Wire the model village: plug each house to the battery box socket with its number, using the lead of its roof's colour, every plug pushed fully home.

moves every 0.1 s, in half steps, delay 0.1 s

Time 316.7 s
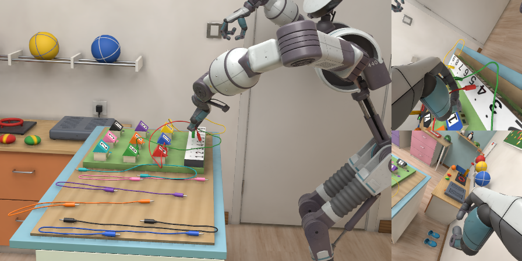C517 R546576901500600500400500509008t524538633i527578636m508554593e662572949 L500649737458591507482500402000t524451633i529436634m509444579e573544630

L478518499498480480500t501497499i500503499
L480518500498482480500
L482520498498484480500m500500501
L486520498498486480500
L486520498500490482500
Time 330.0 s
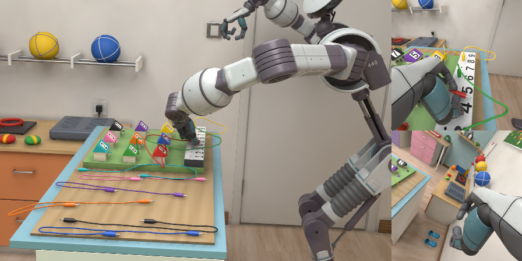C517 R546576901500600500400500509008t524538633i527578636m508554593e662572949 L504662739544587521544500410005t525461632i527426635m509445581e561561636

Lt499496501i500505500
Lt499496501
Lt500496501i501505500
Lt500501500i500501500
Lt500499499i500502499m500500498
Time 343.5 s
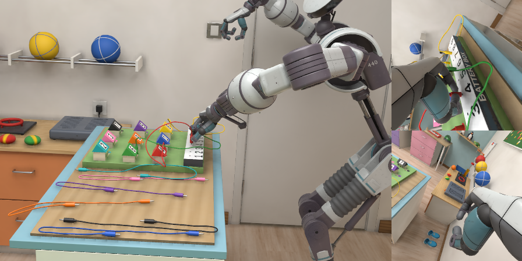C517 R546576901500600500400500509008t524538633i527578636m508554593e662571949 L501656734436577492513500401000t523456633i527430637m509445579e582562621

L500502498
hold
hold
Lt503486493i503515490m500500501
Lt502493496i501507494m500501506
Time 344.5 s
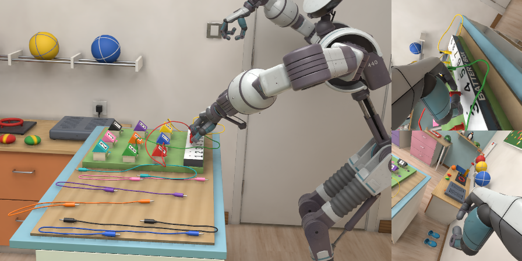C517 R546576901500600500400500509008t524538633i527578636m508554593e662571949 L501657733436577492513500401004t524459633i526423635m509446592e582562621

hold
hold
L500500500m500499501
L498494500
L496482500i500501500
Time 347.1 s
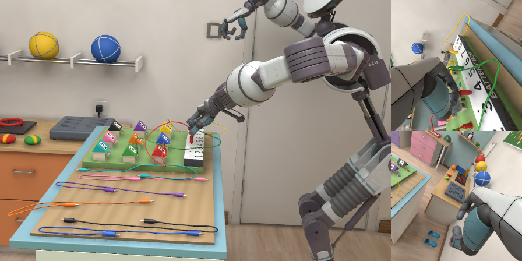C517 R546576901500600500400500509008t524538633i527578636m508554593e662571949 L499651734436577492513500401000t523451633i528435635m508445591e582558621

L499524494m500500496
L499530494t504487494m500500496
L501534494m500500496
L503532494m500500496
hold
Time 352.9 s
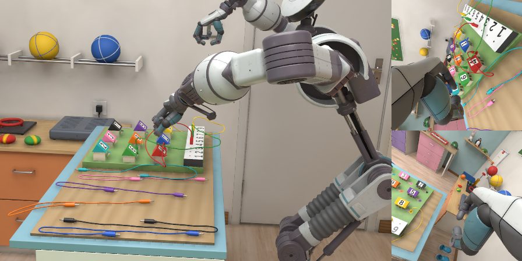C517 R513576835500600500400500509008t524538633i527578636m508554593e629572883 L469632667436577492513500401007t524461633i526422635m509446593e556547553

B512530500
B510527500
B509524500
B508520500
B506516500
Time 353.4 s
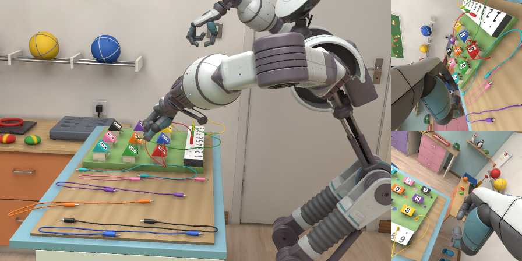C517 R506576822500600500400500509008t524538633i527578636m508554593e623572870 L462632654436577492513500401007t524461633i526422635m509446593e550547540

B505512500
B503508500
B502504500
hold
hold
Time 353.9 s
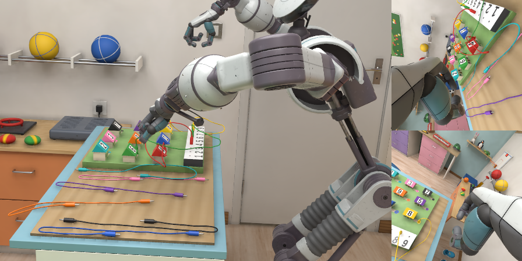C517 R504576818500600500400500509008t524538633i527578636m508554593e621572867 L460632650436577492513500401007t524461633i526422635m509446593e548547537

hold
hold
hold
R491506477500498500500 L495478489
R479516453498496502500 L488454479
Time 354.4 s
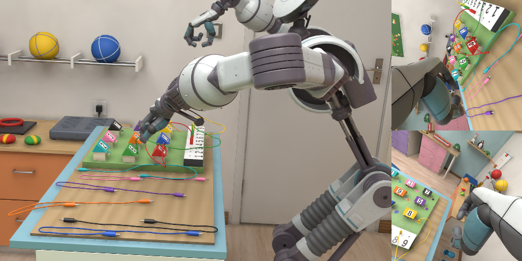C517 R504576817500600500400500509008t524538633i527578636m508554593e620571867 L460631650437577492513500401007t524461633i526422635m509446593e548546537

R470524432498492502500 L477442457500492496500
R465528421496490500500 L467448438503484492500
R460530409494486499500 L464454427504474486500
R457532402494484499500 L470460428504468484500e531490490
R455532400494482501500 L486460434504466482500
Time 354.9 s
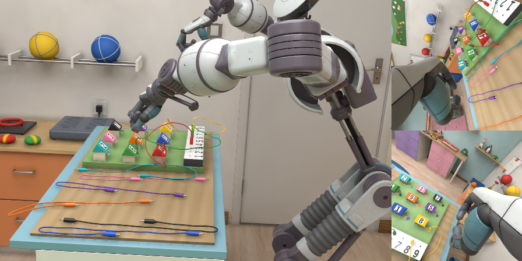C517 R495583797501600497400501499008t524538633i527578636m508554593e607565867 L453618635445582484528501404007t524461633i526422635m509446593e558539535

R455532402492482501500 L499460439506464483500
R457534402492480501500e425474489 L512458447506464483500
R457534402492478501500e421476487 L517458454508464485500
R457534402490478499500e417476482 L521460458510466485500
R455534400490478499500e414480480 L523460458510466485500
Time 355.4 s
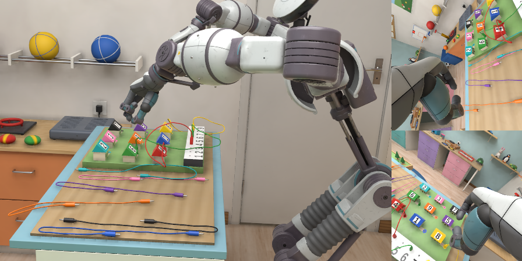C517 R484592772502600491402501481008t524538633i527578636m508554593e587558865 L457608622463590476556501417007t524461633i526421635m509446593e567543530

R455534402490476499500e412484476 L525462461510464485500
R455532400490476499500e410488473 L524460463512464487500
R455534402490476499500e411488469 L526464465512464487500
R455534402490474499500 L526462463514466487500
R455534402490474497500 L528462463514466487500
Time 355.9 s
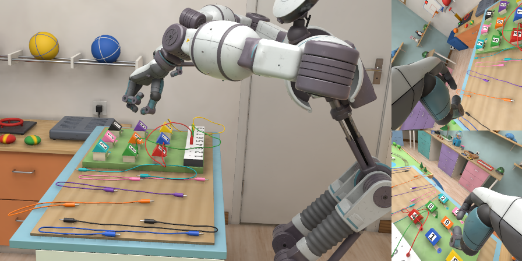C517 R473600746507599484408501461008t524538633i527578636m508554593e563555857 L464599612482596478579501438007t524461633i526421635m509446593e574550527

R453532402488474497500 L530462463513466489500
R453532402488474497500 L532460464515464490500
R455534402490474497500 L534460464515464492500
R455534400491474495500e404508439 L537456462515464492500
R453534400491474495500e407508431 L539454460517466492500
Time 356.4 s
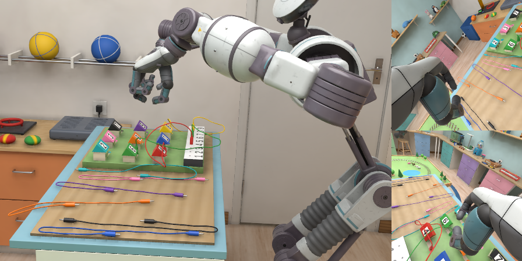C517 R462608721516596479420501440008t524538633i527578636m508554593e539558843 L473589603495599488594501465007t524461633i526421635m509446593e580565524

R453534402493474495500 L543450457517466494500
R455536402493474495500 L546450455515468496500
R455534400493474495500e415542418 L543454461510476497500
R455534402493474495500e420540412 L536460468508484497500
R455538402493476495500e423542404 L522476480
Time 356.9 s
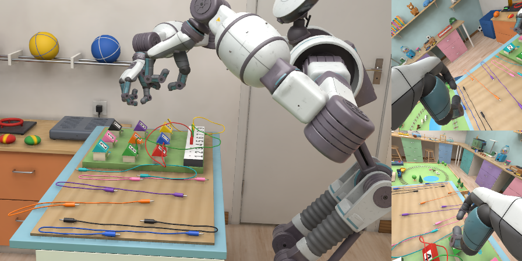C517 R451617696527594479436501423008t524538633i527578636m508554593e516566823 L484577594499600500599501489007t524461633i526421635m509446593e582582524

R457540402493478493500e429546401 L507490491500496498500
R459548405495478493500e434552396
R457550406495478495500e442554395
R458554409495478495500e448554391 L500500500
R462560411497480494500e455554386
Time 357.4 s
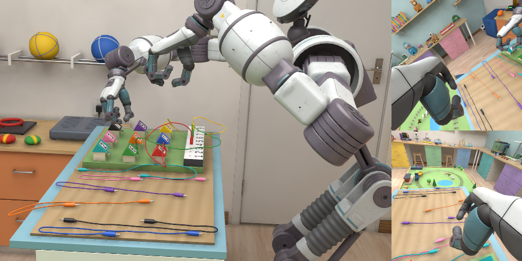C517 R441629672537591481453500412008t524538633i527578636m508554593e500578796 L485576593500600500600500491007t524461633i526421635m509446593e582581524

R462562415496482496500e461554383
R463568417496482496500e470552380
R467576424498484496500
R470580430498486496500
R476582445498488498500
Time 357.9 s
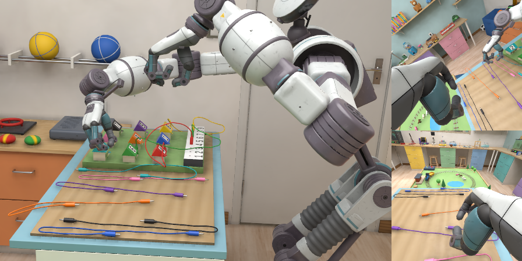C517 R432646652545588485468500405008t524538633i527578636m508554593e493592765 L485576593500600500600500490007t524461633i526421635m509446593e583581524

R483584460498490498500
R488576479500494500500e503534440
R493566489500496500500
R496552498
R500542500
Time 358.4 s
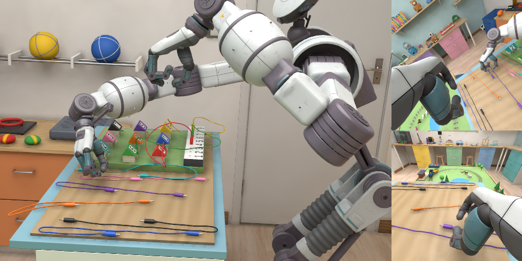C517 R430664646548587487474500404008t524538633i527578636m508554593e494602749 L485576593500600500600500490007t524461633i526421635m509446593e582582524

R500522500
hold
hold
hold
hold
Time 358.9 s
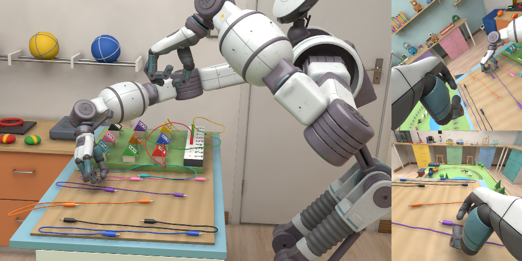C517 R430667646547587487473500404008t524538633i527578636m508554593e494604749 L485576593500600500600500490007t524461633i526421635m509446593e583582524

hold
hold
R502500502
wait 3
R511508489t500502500i500498500
R525516479t500502499i500498499
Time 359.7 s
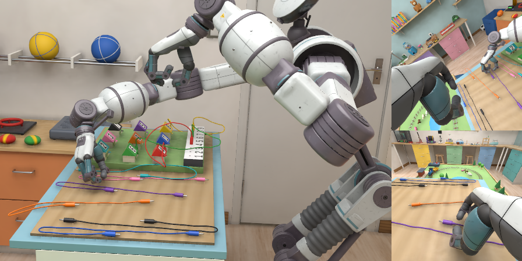C517 R430667646547587487473500404008t524538633i527578636m508554593e494604749 L485576593500600500600500490007t524461633i526421635m509446593e582582524

R534524472502498500500t500504499i500496499m500500496
R531526473t500499500i500499500m500501500e504508500
R522526480t500501500i500498500m500500499
R511524493t500499501i500501501m500500502
R502514498t500501500
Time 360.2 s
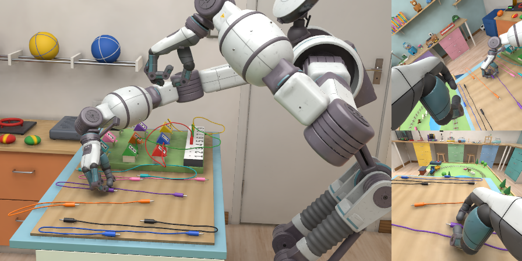C517 R437673640547588488474501403004t524540633i527575635m509555591e495607749 L485576593500600500600500490007t524461633i526421635m509446593e583582524

Ri500501500
R500502500m500500501
R500502500t499501500i500498499
Rt499505500i500495500
hold
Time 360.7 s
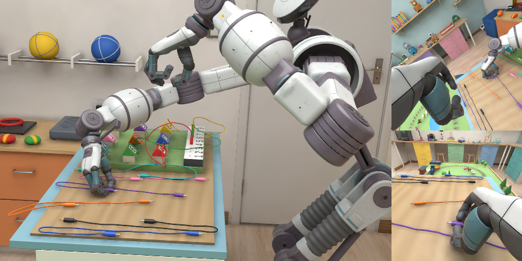C517 R437674640547587488474501403004t525541633i527575635m509554593e495607749 L485576593500600500600500490007t524461633i526421635m509446593e582582524

Ri501495500
Rt500499500i500499500
Rt500500499i500498498m500500498
Rt500502499i500497498m500499496
Rt500503499
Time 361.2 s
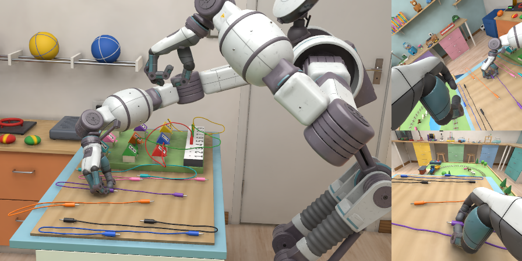C517 R437674640547588488474501403000t524543633i527572635m509554592e495607749 L485576593500600500600500490007t524461633i526421635m509446593e583582524

Rm500500496
Rm500500496
Rt500502500i500498500m500500496
Rt500501500i500499500m500500497
Rm500501498
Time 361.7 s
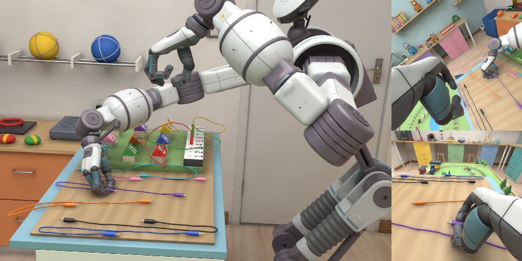C517 R437674640547588488474501403000t525543633i527571635m509554585e495607749 L485576593500600500600500490007t524461633i526421635m509446593e582582524

hold
Rt500502499i501497499
Rt500503499
Rm500500499
hold
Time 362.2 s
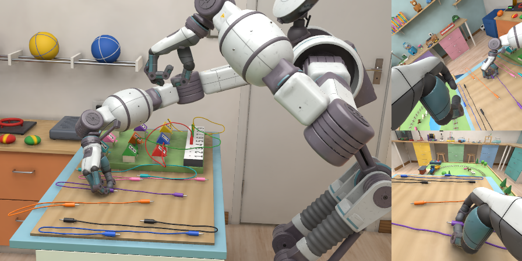C517 R437674640547588488474501403000t525543633i528571635m509555584e495607749 L485576593500600500600500490007t524461633i526421635m509446593e582582524

Ri500497499
Rm500500498
R500500500t500505498i500496498
R500494500t500507497i501494497m500501498
R500484500m500501498
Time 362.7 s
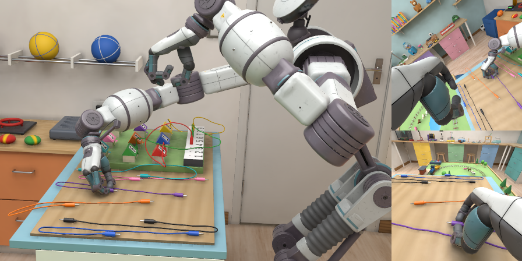C517 R437674640547588488474501403000t524544633i527571635m509555581e495607749 L485576593500600500600500490007t524461633i526421635m509446593e583582524

R502474502t501505498i501496498m500501498
R503464506t501503499i501497499
R509452513500502502500e493472541
R513436524501506506500i500497499m500500501e494458570
R522424539503516512500e496440606
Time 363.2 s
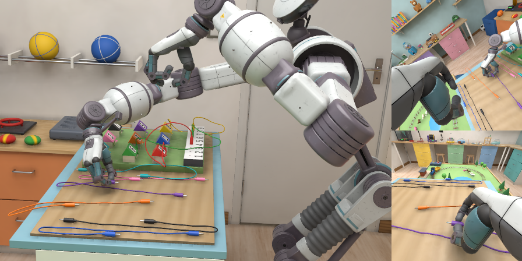C517 R438664642545589488472501404000t524544633i527571636m509556580e494601757 L485576593500600500600500490007t524461633i526421635m509446593e582582524

R530422554504524517500
R539430565508530519500t501504498i501496498
R544442570510532519500t501505498i501495498m500500499
R544452568510532519500t501506497i501494497e524392607
R545462566510532519500t501507497m500500498
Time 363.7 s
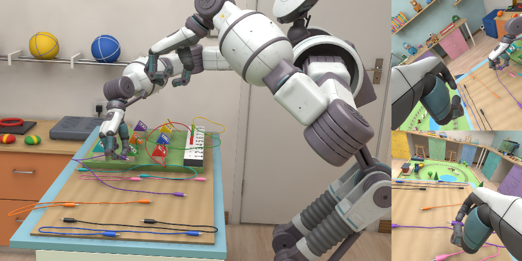C517 R447648658525596485449500414000t525544633i527570635m509556580e497579789 L485576593500600500600500490007t524461633i526421635m509446593e583582524

R543468563512532518500t501508497i501493497
R541474561514532516500
R539478561516532516500
R539482559518532516500
R537486559520532514500e519458526
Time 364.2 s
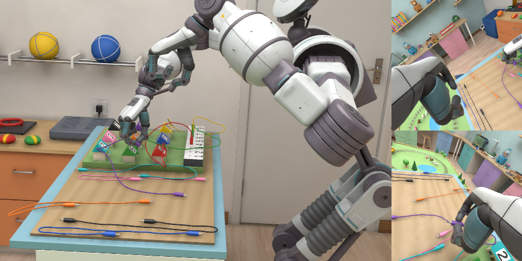C517 R456642674506600493427500432000t524544633i527570636m509556579e504558803 L485576593500600500600500490007t524461633i526421635m509446593e583582524

R535486559520532514500e514460518
R535488559522534515500
R536490557523534513500
R536492557523534511500
R536496557525532509500e498470486
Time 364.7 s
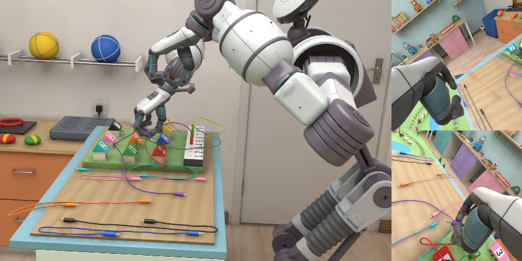C517 R465639689495599509411499455000t524544633i527570636m509556579e507551807 L485576593500600500600500490007t524461633i526421635m509446593e582582524

R535496559525532507500e496466479
R538498557527534507500e491464473
R537500559528534505500e490470469
R537498559528534503500e488474466
R537500561528534501500e488478468
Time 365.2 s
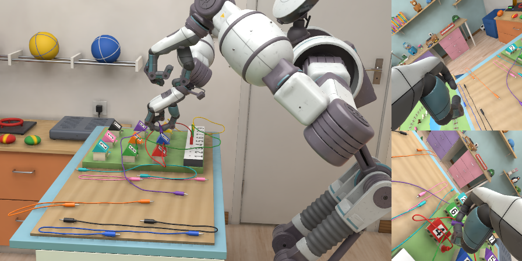C517 R475638705494595530402499482000t524544633i527570636m509556579e507544802 L485576593500600500600500490007t524461633i526421635m509446593e582582524

R539500563528534501500e488482466
R543502565528534499500e488488466
R544502568529534497500e489490471
R544500574529534495500e496462465
R549502580527534495500e502456468
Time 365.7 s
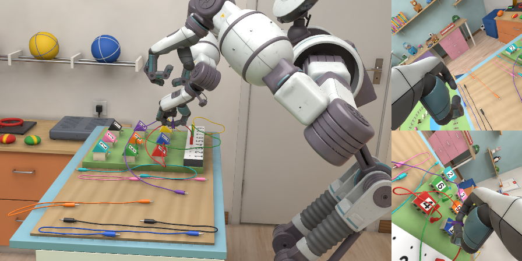C517 R486638723505587550401500511000t524544633i527570636m509556579e505539797 L485576593500600500600500490007t524461633i526421635m509446593e583582524

R553498585527532493500e508442469
R556504589525530493500i502492496e510454483
R553512585519522494500e511476505
R546526572513514495500e507506525
R532542552507508495500e499524522
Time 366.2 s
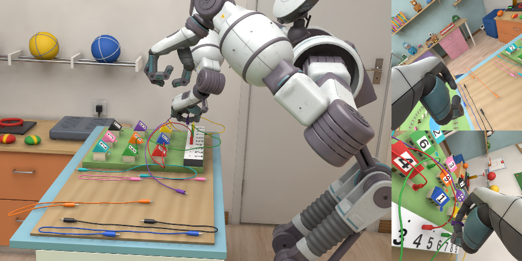C517 R499639744519578560405499531000t524544633i528570636m509556579e508531797 L485576593500600500600500490007t524461633i526421635m509446593e582582524

R520550533
R508546515t500506498i500495498
R504534504t500505498
R500520500t500504498i500496498m500500501
hold
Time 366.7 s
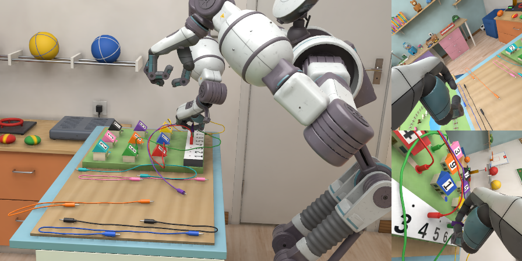C517 R502649749521576561406500533000t524544634i527570636m509556579e506538798 L485576593500600500600500490007t524461633i526421635m509446593e582582524

R500500500m500500502
hold
hold
R500506496
R499516490
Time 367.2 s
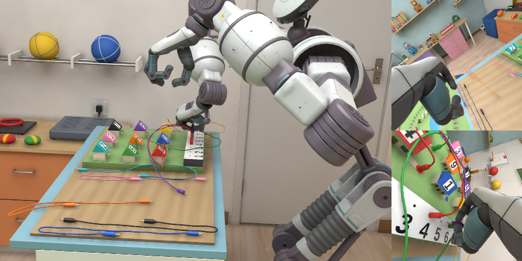C517 R502649749521576561406500533000t524544633i527570636m509556580e506538798 L485576593500600500600500490007t524461633i526421635m509446593e582582524

R499522492
R498518500
R497512508500500502500
R497510510
R499508508
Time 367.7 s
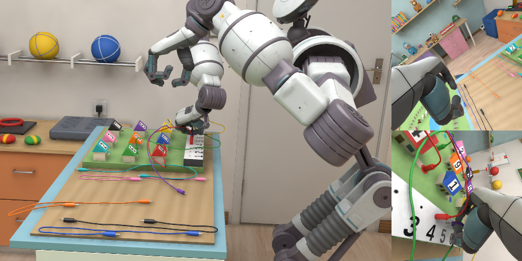C517 R501653749521576561406500533000t524544633i527570636m509556580e504541797 L485576593500600500600500490007t524461633i526421635m509446593e582582524

R500508502
R500504498
R501502494e495496487
R501500492e495494487
R501500492e495498487
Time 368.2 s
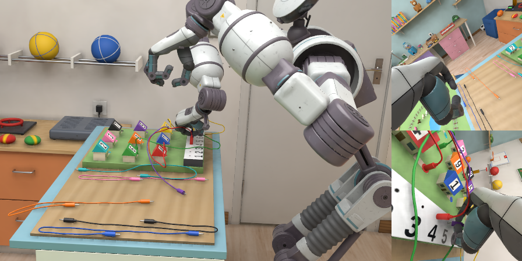C517 R501654748521577561406499533000t524544633i527570636m509556580e504541795 L485576593500600500600500490007t524461633i526421635m509446593e583581524

R501502492t501505498e496506496
R499500490t501505498i501495497e496502496
R499502488i501495498m500500499e495504491
R499500488t501505498i501494497
R501500490t501506498
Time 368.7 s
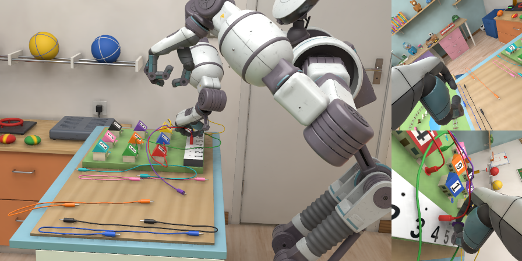C517 R501654746521577561406500533000t524544633i527571636m509556580e503542793 L485576593500600500600500490007t524461633i526421635m509446593e582582524

Rt501505498m500500499
Rt501506498
Rt501506497i501492496
Rt501507497i502491496
Rt501510495i502489494
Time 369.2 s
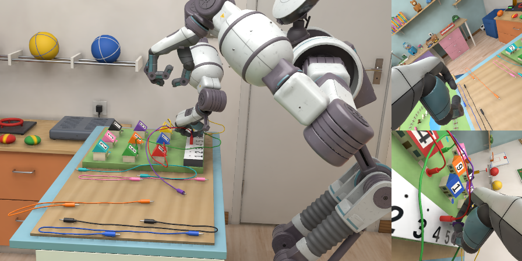C517 R501654745521576561406499533000t524545633i527571637m509556579e502542793 L485576593500600500600500490007t524461633i526421635m509446593e582582524

Rt502515493i503484491
R500502500t502515492
R502506500
R502510500t503515492i504483490
R502512500
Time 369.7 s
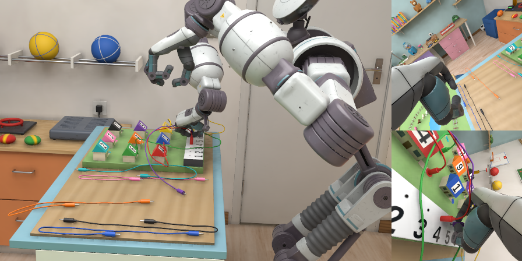C517 R501655745521577561406499533000t524545633i527572637m509556579e502543793 L485576593500600500600500490007t524461633i526421635m509446593e582582524

R502514500
hold
hold
R502502500
R502500498
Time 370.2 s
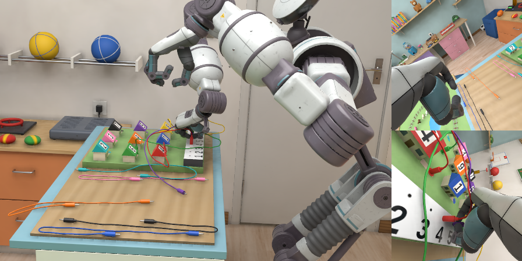C517 R501656745521577561406499533000t524545633i527572637m509556579e502544793 L485576593500600500600500490007t524461633i526421635m509446593e582582524

hold
hold
hold
R502498500t502512494i503486492m500500501
Rt501505497i501495495m500499507
Rt501497500i500503498m500498510
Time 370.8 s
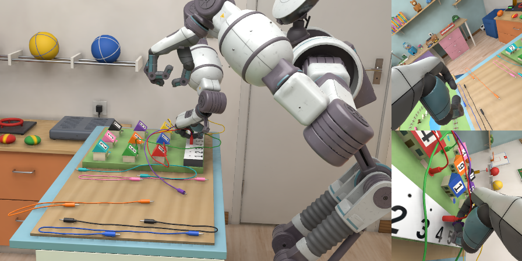C517 R501656745521576561406500533000t524545633i527572637m509556579e502544793 L485576593500600500600500490007t524461633i526421635m509446593e582582524

Rt500495500i499505498m500500508
Rt500494501m500501508
Ri499503500m500501508
Rt500499500i500501500m500501506
Rm499500504
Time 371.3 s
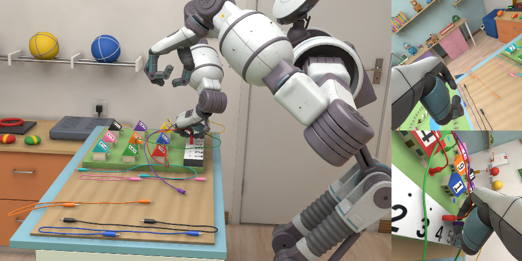C517 R502656745521576561406500533005t524540633i526577635m509555593e502544793 L485576593500600500600500490007t524461633i526421635m509446593e582582524

hold
Ri500499500
R500492502m500500501
R500480502
R500470504
R500466504m500500499e513470512
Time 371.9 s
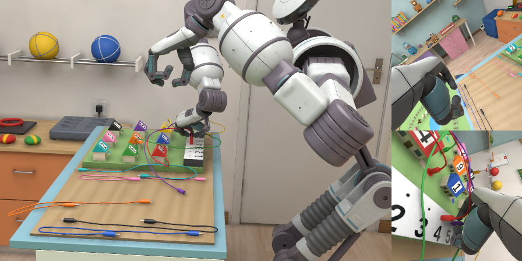C517 R502653745521576561405500533005t524540633i526576635m508554595e503541794 L485576593500600500600500490007t524461633i526421635m509446593e582582524

R502476502e508476503
R500488500e504488502
Rm500500499
hold
Rm501501499
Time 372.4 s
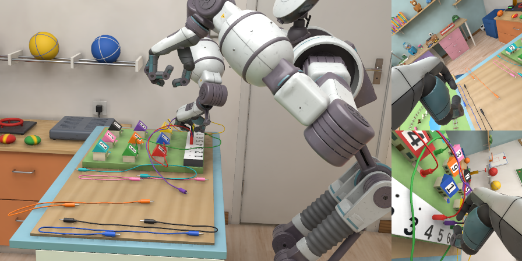C517 R502649746521577561405500533004t524540633i527576635m508554594e504538795 L485576593500600500600500490007t524461633i526421635m509446593e582582524

hold
Rm500501499
hold
hold
Rm500499500
